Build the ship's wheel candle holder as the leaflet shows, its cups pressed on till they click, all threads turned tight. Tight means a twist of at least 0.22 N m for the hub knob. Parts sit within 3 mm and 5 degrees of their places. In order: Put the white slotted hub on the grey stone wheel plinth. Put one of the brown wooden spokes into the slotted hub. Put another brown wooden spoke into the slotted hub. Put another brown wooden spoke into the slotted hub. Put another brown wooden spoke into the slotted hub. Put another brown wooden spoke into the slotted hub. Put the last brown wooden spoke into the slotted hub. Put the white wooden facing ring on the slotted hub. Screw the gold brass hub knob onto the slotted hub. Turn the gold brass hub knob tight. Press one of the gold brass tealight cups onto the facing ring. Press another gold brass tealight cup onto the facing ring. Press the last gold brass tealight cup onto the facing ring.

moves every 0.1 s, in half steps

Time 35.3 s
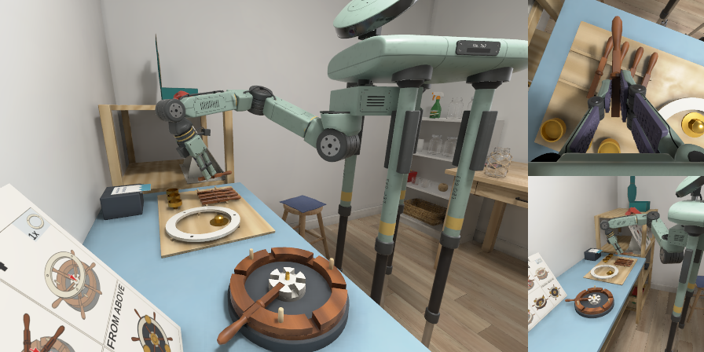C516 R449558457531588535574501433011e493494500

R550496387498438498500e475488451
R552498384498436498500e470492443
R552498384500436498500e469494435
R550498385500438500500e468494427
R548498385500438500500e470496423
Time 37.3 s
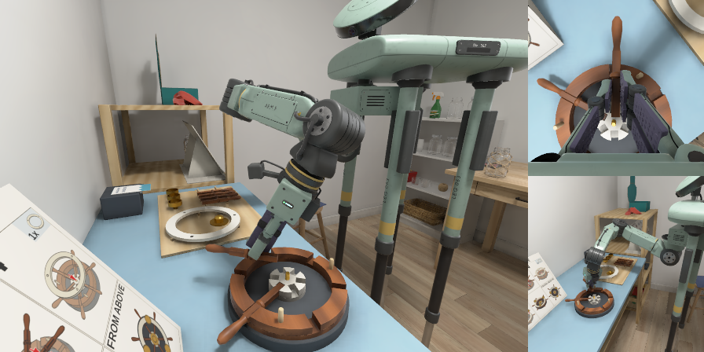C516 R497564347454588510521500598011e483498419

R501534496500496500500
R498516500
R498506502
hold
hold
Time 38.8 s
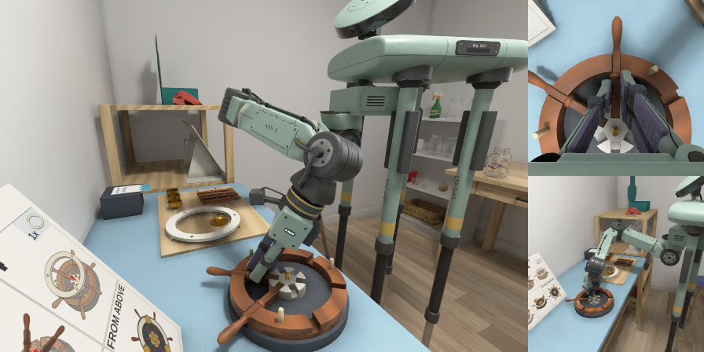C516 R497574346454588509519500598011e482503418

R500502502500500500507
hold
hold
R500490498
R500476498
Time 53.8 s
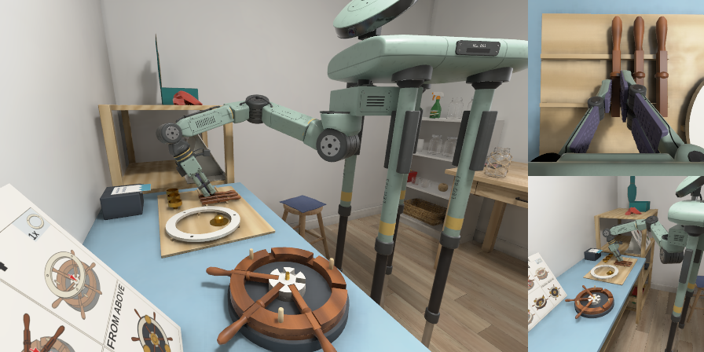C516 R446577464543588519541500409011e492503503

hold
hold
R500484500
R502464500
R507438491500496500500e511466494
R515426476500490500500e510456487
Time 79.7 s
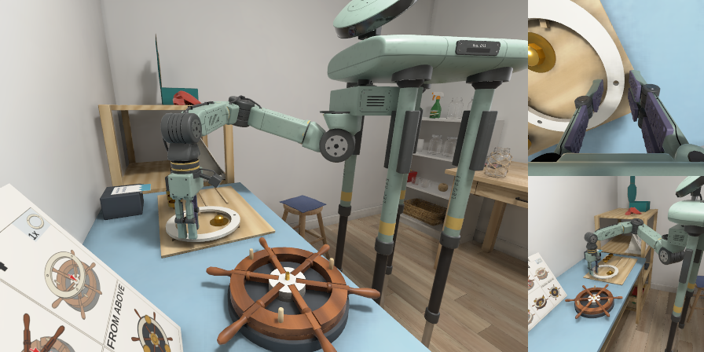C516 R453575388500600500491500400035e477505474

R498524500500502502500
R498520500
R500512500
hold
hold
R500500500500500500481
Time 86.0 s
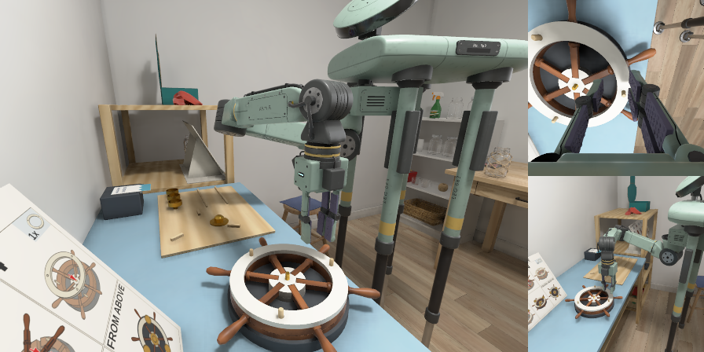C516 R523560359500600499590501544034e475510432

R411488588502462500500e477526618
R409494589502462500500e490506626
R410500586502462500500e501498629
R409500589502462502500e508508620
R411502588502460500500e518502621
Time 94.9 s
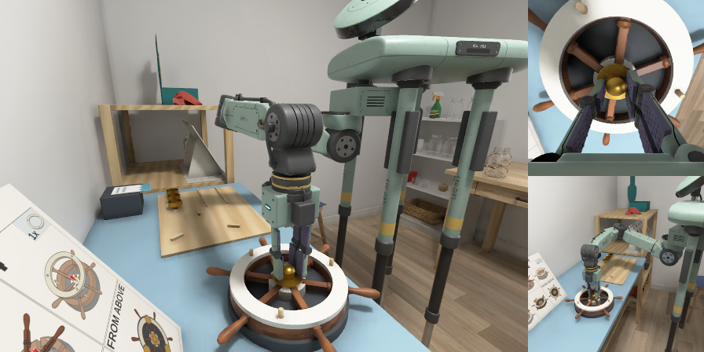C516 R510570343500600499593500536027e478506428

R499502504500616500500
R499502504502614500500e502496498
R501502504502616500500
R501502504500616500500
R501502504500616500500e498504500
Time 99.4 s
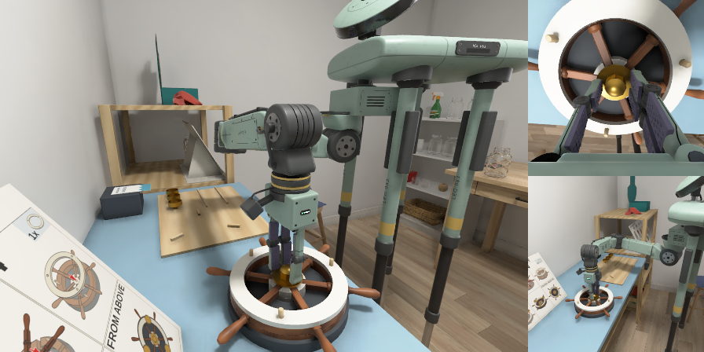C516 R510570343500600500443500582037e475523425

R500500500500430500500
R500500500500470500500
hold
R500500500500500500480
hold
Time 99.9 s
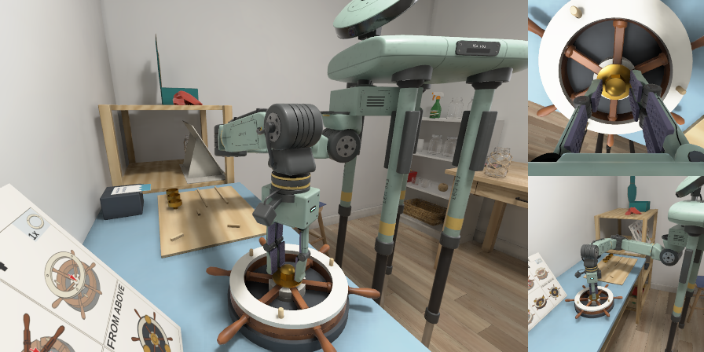C516 R510570343500600500420500560037e475525425

hold
hold
hold
hold
R500500500500508502500
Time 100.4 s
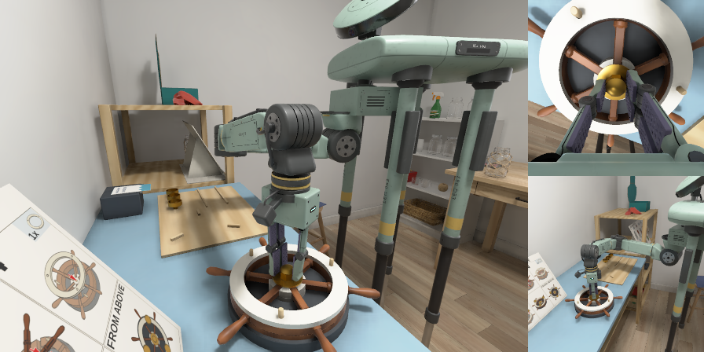C516 R510570343500600500420500560027e475525425

R500500500500544502500e500486502
R500500500500584500500
R498500500500608500500e501482504
R498500500500612500500
R498500500500610500500
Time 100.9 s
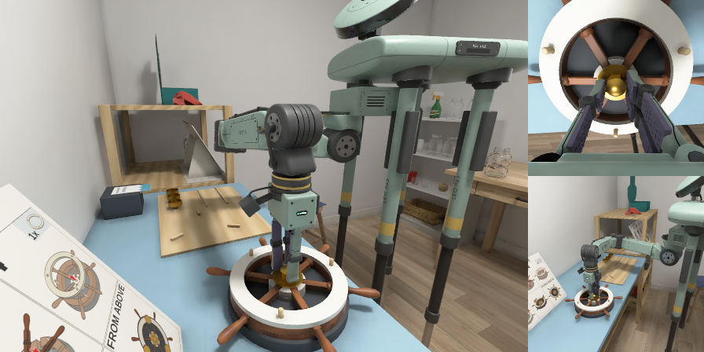C516 R510570343500600500477500597027e475522425

R500500500500610500500e500488502
R500500500500612500500
R498500502500612500500e502480502
R498500502500612500500
R498500502500610500500e502478504
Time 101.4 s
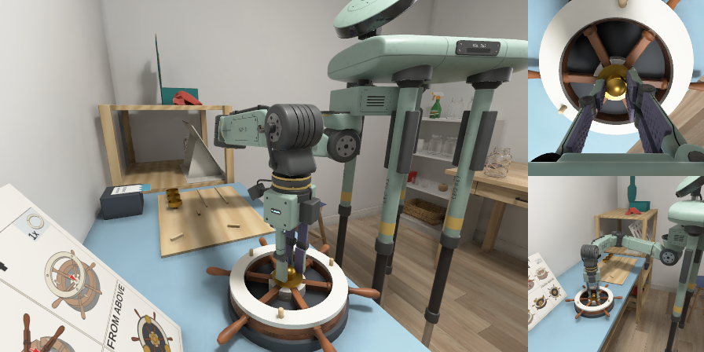C516 R510570343500600500568500573027e475519426

R500500502500610500500
R500500502500612500500
R500500502500610500500e502480504
R498500502500610500500
R500500502500612500500
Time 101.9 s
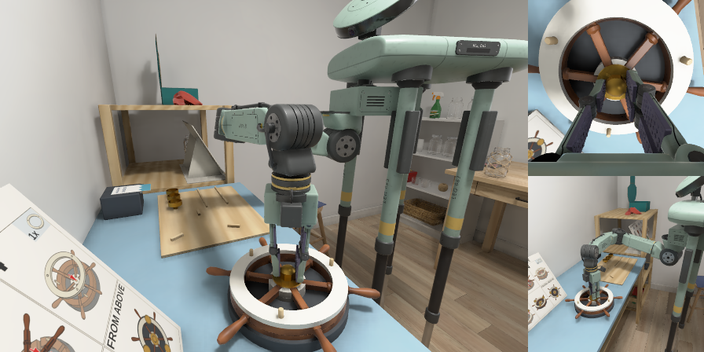C516 R510570343500600500599500484027e476514427

R500500502500610500500e503478506
R500500502500610500500
R500500502500610500500e506470503
R500500502500612500500
R500500502500610500500
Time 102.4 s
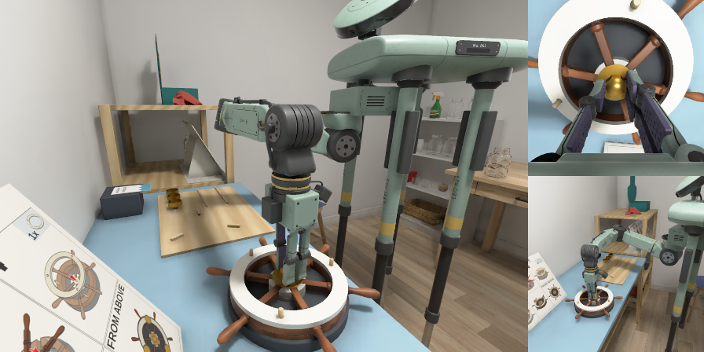C516 R510570343500600500542500409027e477508427

R500498502500612500500e506474503
R500498502500612500500
R500498502500610500500e509468505
R500498502500606500500
R500498502500574500500
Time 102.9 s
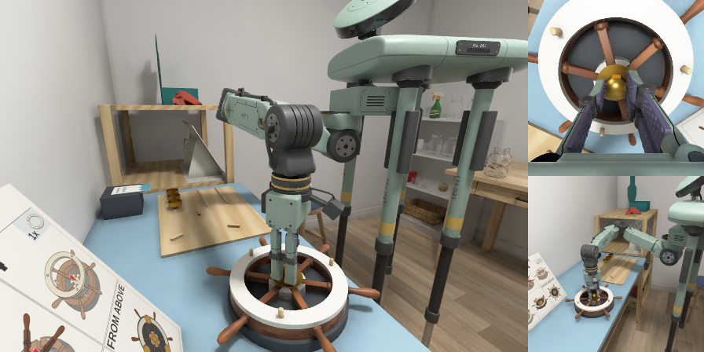C516 R510570343500600500448500414027e479502428

R500498502500540500500
R500498502500516500500
hold
hold
R500498502500500500510
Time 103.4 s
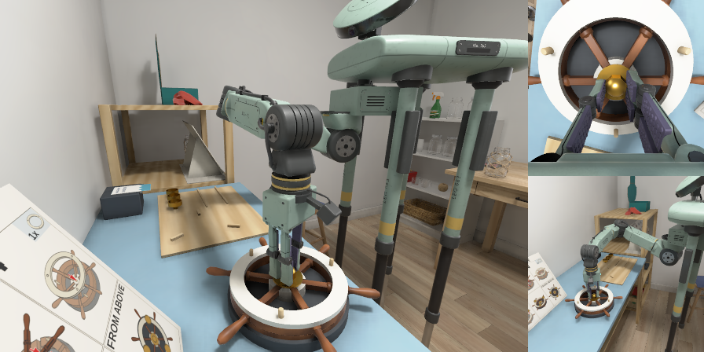C516 R510570343500600500434500425027e479501428

hold
hold
hold
R500500498500498500500
R500502498500490500500
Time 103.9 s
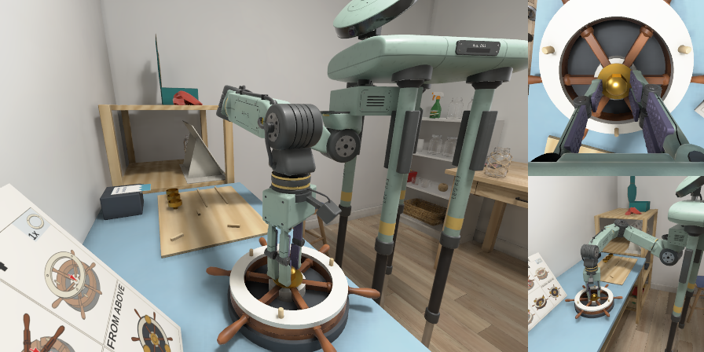C516 R510570344500600500434500425037e479501428

R500502500500478500500
R500502500500442500500e496510501
R500500500500406500500
R500500500500386500500e492526499
R500502500500384500500
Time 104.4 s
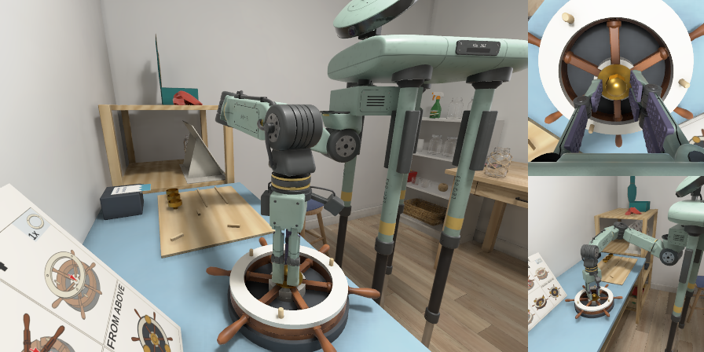C516 R510570343500600500486500401037e478505428

R500500500500382502500e494526497
R500500500500380502500
R500500500500384500500e496522497
R500502500502382500500
R500500500502384500500e497520494
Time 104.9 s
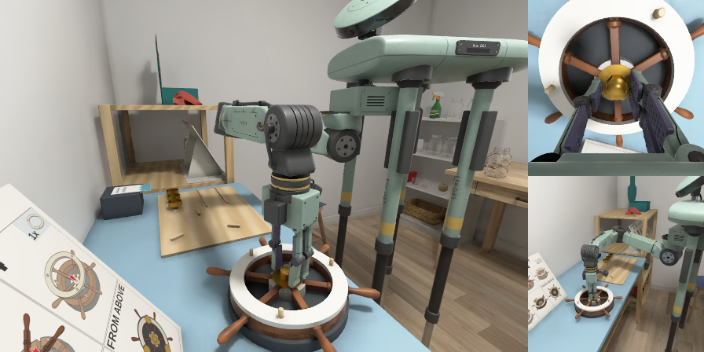C516 R510570344500600500579500438037e476512427

R502500500500382500500
R500500500500382500500e496518501
R500500500500384500500
R500500500500382502500e499516494
R500500500500380500500
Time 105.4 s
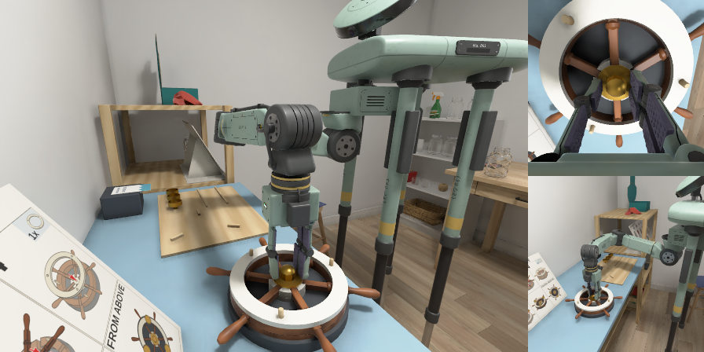C516 R510570343500600500593500537037e475517426

R500500500500384500500e499512496
R500500500500382500500
R500500500500384502500
R500500500500382500500e499516496
R500500500500382500500
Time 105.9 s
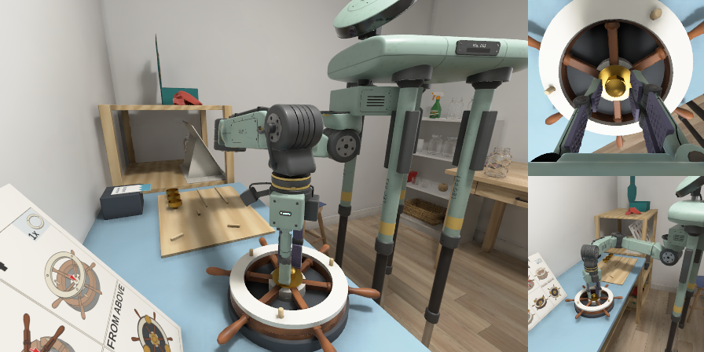C516 R510570343500600500515500599037e475522426

R500500500500384500500e500510498
R500500500500382500500
R500500500500384502500e500510498
R500502500500382500500
R500500500500384500500e500510498
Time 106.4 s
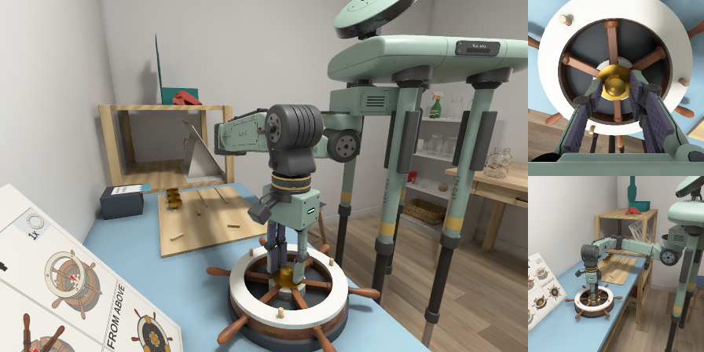C516 R510570343500600500423500564037e475525425

R500500500500382500500
R500500500500388502500e501504496
R500502500500430500500
R500500500500472500500
hold
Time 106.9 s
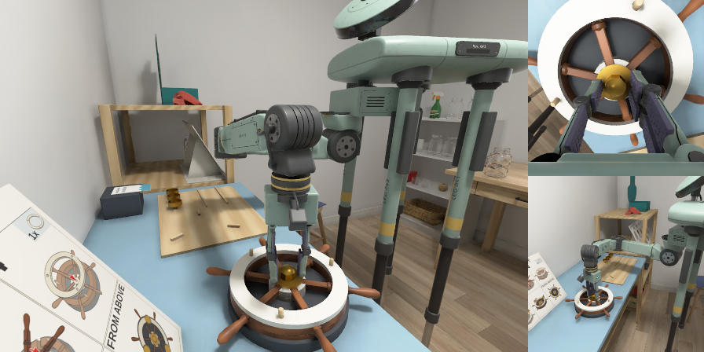C516 R510570343500600500400500495037e475527425

R500500500500500500480
hold
R500500500
hold
hold
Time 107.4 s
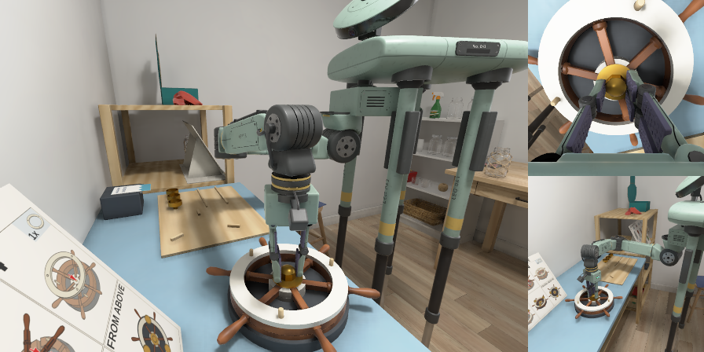C516 R510570343500600500400500495027e475527425

hold
R500500500500508500500
R500500500500546500500
R500500500500590500500e502488498
R500500500500612500500
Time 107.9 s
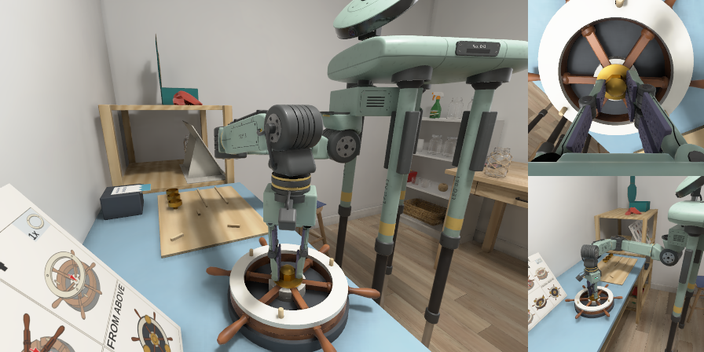C516 R510570343500600500403500526027e475526425

R500500500500618500500e500484502
R498500500500616500500
R498500500500616500500e500488502
R498500500500616500500
R498500500500616500500e501484504
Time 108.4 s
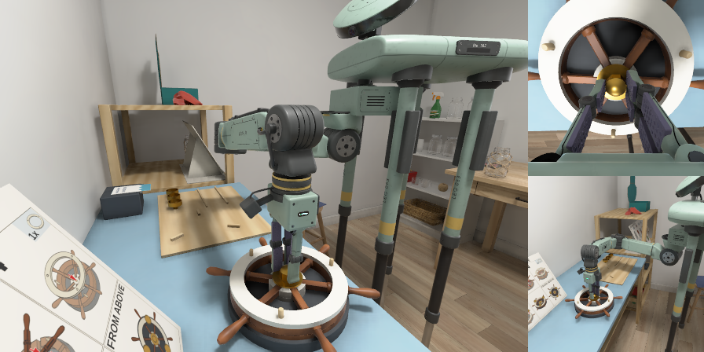C516 R510570343500600500473500596027e475523425

R498500500500618500500
R498500500500618500500e501482504
R498500500500616500500
R498500502500618500500e501480506
R498498502500618500500
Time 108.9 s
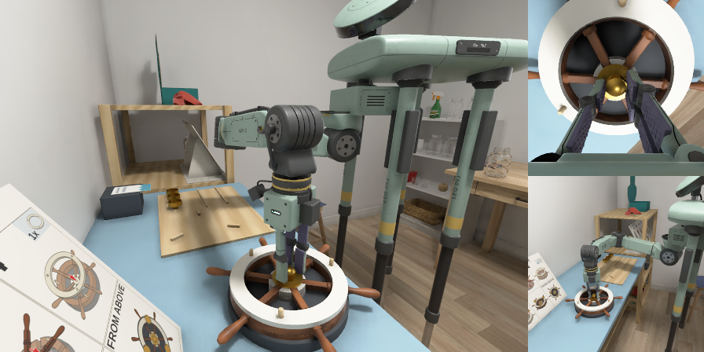C516 R510570343500600500569500573027e475519426

R498498502500620500500e501478508
R498498502500618500500
R498498502500616500500
R498498502500618500500e503476506
R500498502500618500500
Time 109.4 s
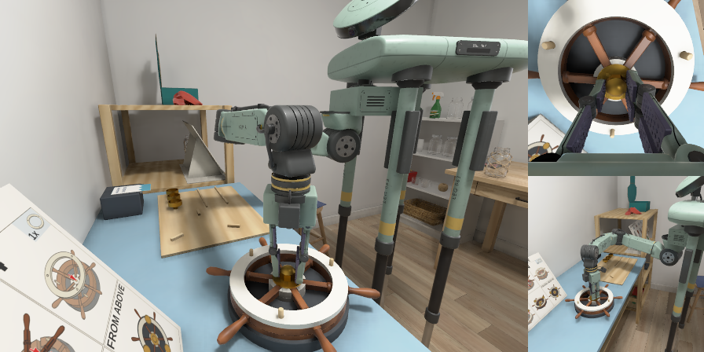C516 R510570343500600500597500477027e476514427

R500498502500618500500
R500498502500618500500e504476503
R500498502500618500500
R500498502500618500500e506470503
R500498502500620500500
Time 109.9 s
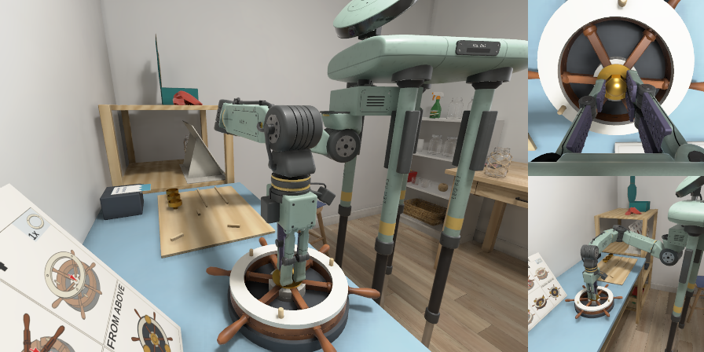C516 R510570343500600500528500404027e477508427

R500498502500616500500e508470503
R500498502500616500500
R500498502500612500500e510468503
R500498502500580500500
R500498500500542500500
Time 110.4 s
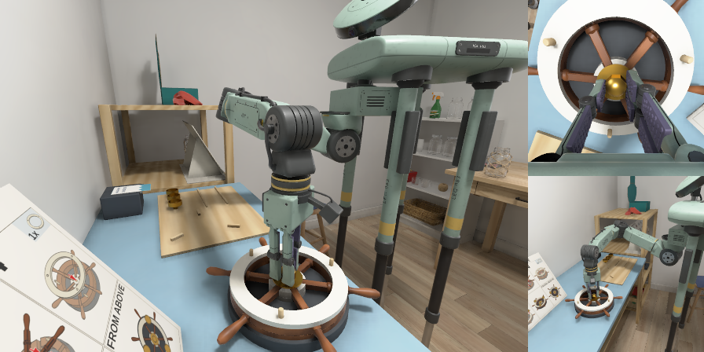C516 R510570343500600500439500420027e479502428

R500498500500516500500
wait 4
R500496500
hold
hold
R500496502500500500510
hold
hold
hold
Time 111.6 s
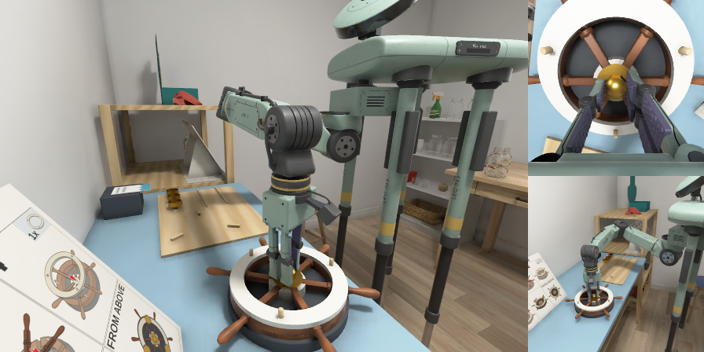C516 R510570343500600500434500425027e479501428

hold
hold
hold
hold
R500502500500496500500
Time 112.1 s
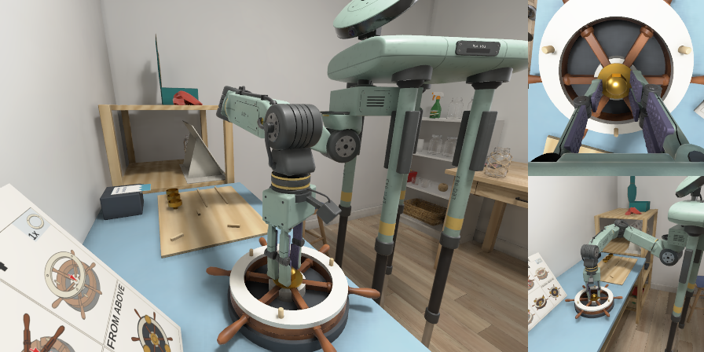C516 R510570344500600500434500425037e479501428

R500502500500486500500
R500502500500460500500
R500500500500422500500e494518499
R500500500500394502500
R500500500500384502500e493526495
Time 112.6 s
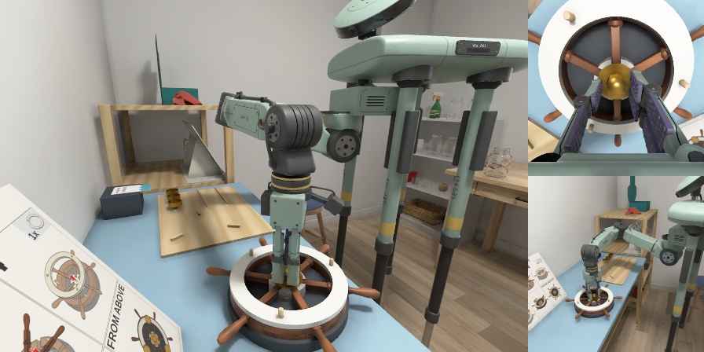C516 R510570344499600500488500401037e478505428

R500500500500382500500
R500500500502384500500e494526497
R500500500502382500500e496522497
R500500498500384500500
R500502500500384500500e496520499
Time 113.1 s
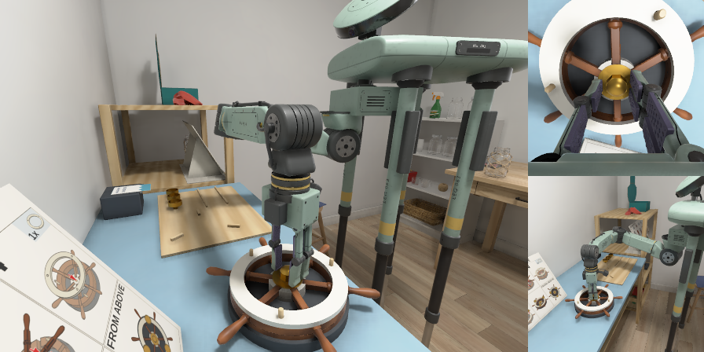C516 R510570343500600500580500439037e476512427

R500502500500384500500
R500500500500384502500
R500500500500382500500e498520496
R500500500500380500500
R500500500500380500500e499514496
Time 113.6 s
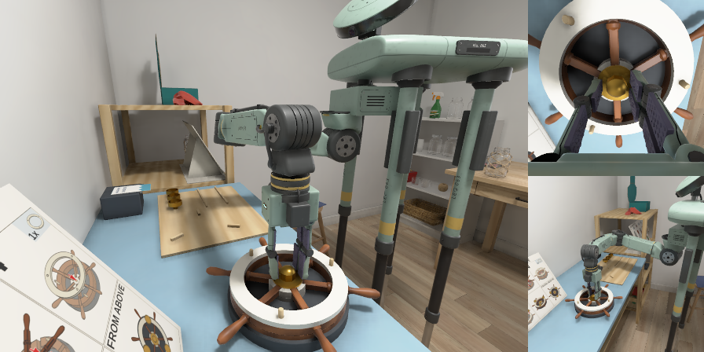C516 R510570344500600500593500537037e475517427

R500500500500382502500
R500500500500382502500e499512496
R502500500500382500500
R500500500500382500500e499514496
R500500500500382500500
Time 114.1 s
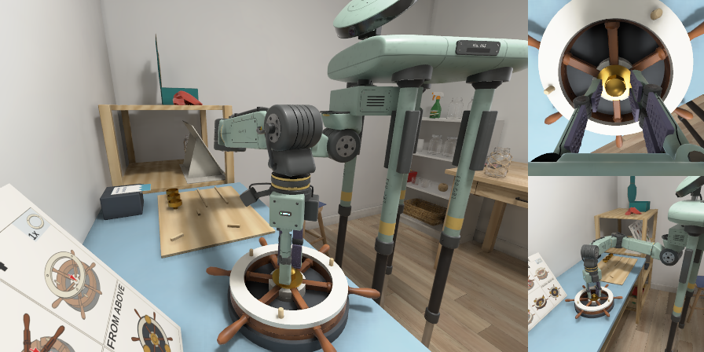C516 R510570344500600500515500599037e475521426

R500500500500380500500e500510498
R500500500500382500500
R500500500500384502500
R500500500500382502500e500510498
R500500500500382500500
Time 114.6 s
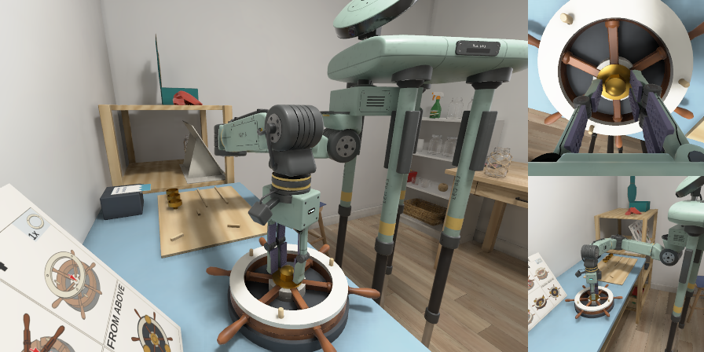C516 R510570344499600500421500562037e475525425

R500500500502384500500e500508498
R500500500502386500500
R500500500500406500500e501504496
R500500500500452500500
hold
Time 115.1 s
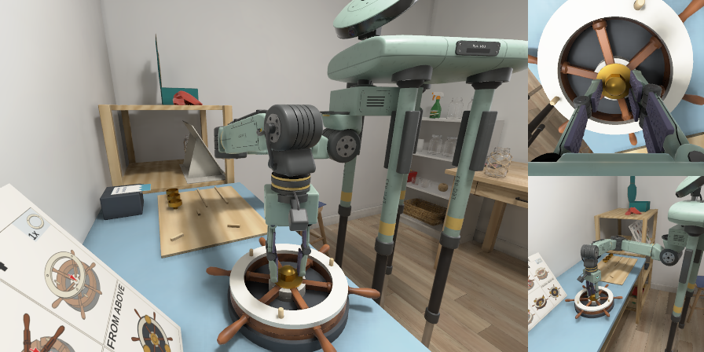C516 R510570344500600500400500494037e475526425

hold
R500502500500500500481
hold
hold
hold
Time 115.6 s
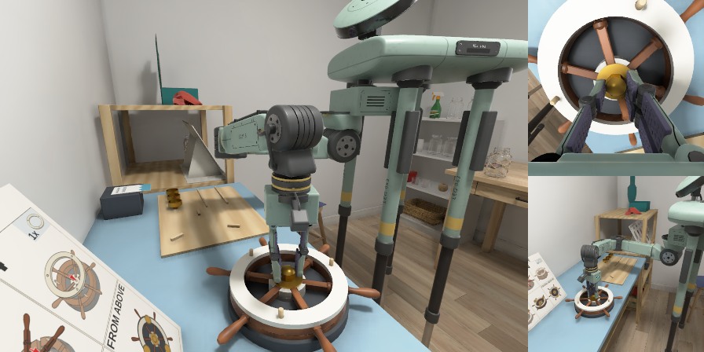C516 R510570344500600500400500494027e475527425

hold
hold
R500500500498526500500
R500498500498570500500e501468506
R500498500500604500500e501450510
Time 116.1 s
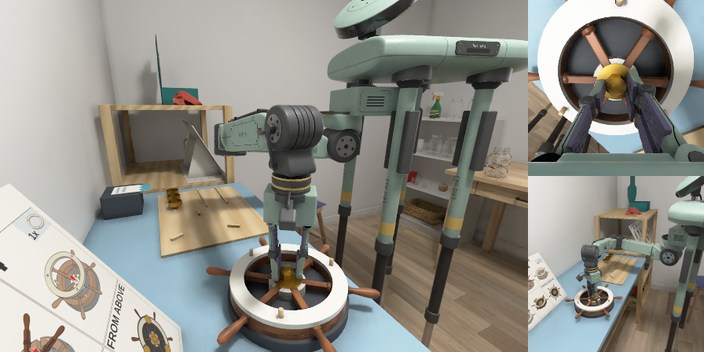C516 R510570344500600500403500525027e475525425

R498498500500614500500
R498498500500618500500e502478502
R498498500500616500500e501478506
R498498500500616500500
R498498500500616500500e502480504
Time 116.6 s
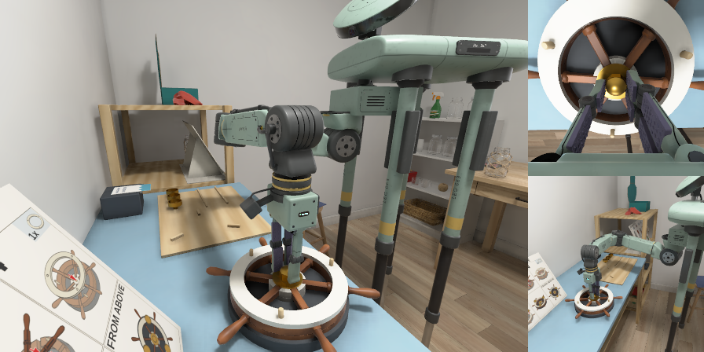C516 R511570343500600500472500596027e475518426

R498498500500618500500
R498498500500618500500e502478504
R496498501500618502500
R496498502500616502500e504474503
R498498502500618502500
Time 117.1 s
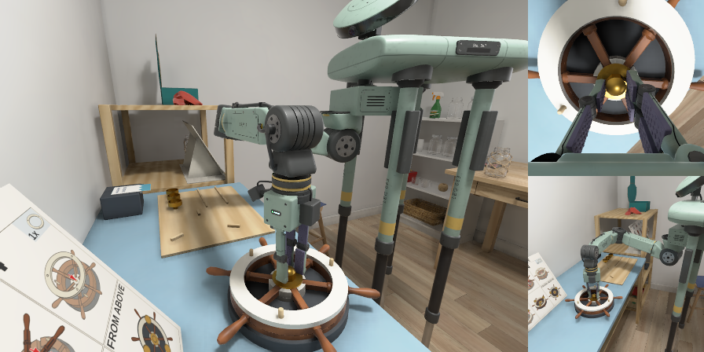C516 R510570343500600500569500573027e476512427

R498498502500618500500
R498498502500618500500
R498498502500618500500
R499498504500618500500e504478503
R499498504500618500500
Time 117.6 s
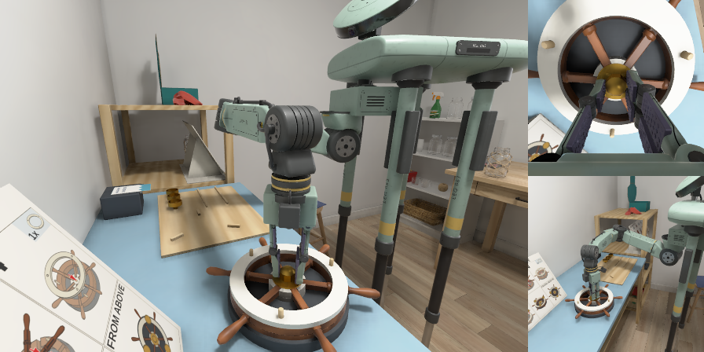C516 R510570343500600499597500478027e477509427

R499498504500616500500e508470503
R501498504502618500500
R501498504500616500500
R501498504500618500500
R500498502500618500500e502494500
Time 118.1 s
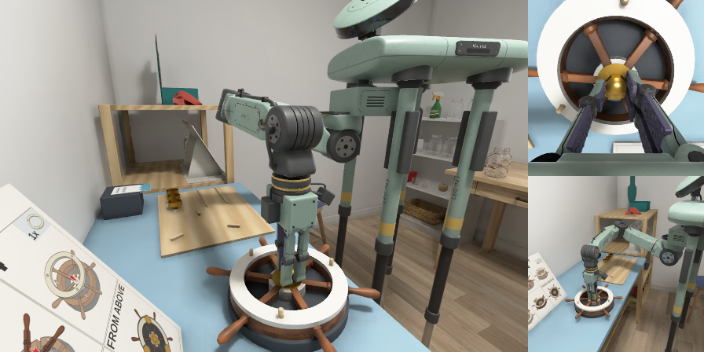C516 R510570343499600500530500405027e479503428

R500498502500620498500e498508498
R500498502500618498500
R500498502500616498500
R500498502500598500500e508474501
R500498500500564500500
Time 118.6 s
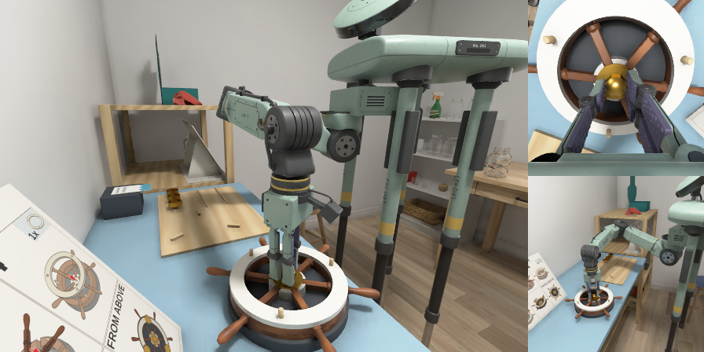C516 R510570343500600500440500420027e479501428

R500498500500530500500
R500496500500510500500
hold
hold
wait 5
R500494500500500500510
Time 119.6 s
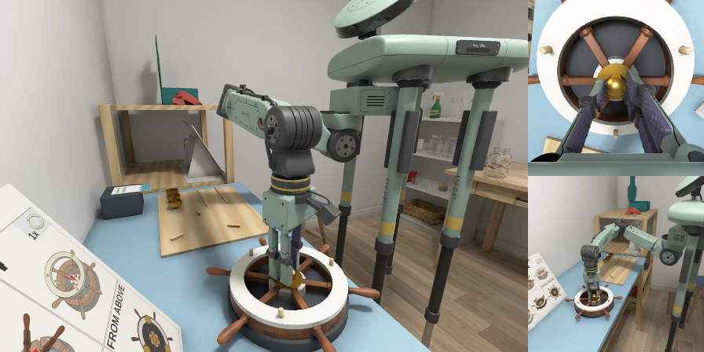C516 R510570343500600500434500425027e479500428

hold
hold
hold
hold
hold
R502502500500492500500
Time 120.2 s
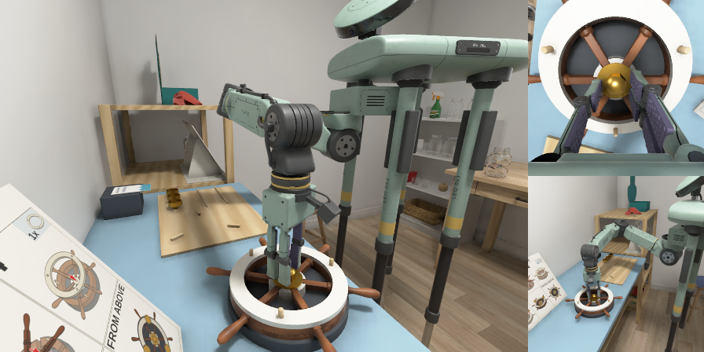C516 R510570343500600500434500425037e480499428

R500504500500478500500
R500502500500452500500
R500500500500418500500e494520499
R502500500500392500500
R500500500500384502500e494526497
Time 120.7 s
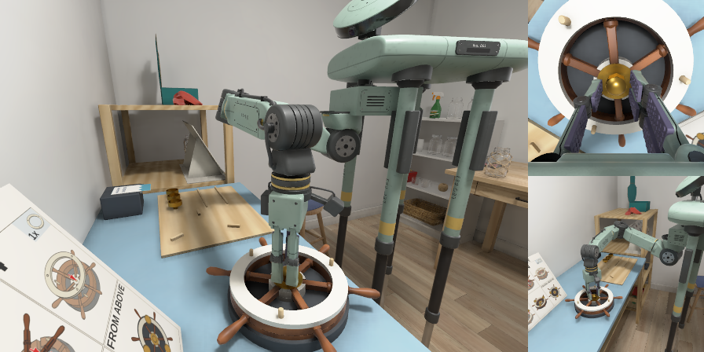C516 R510570343500600500481500402037e478504428

R500502500500382500500
R500500500502382500500e494524497
R500500500502384500500
R500500500500382502500e496520497
R500502500500382500500
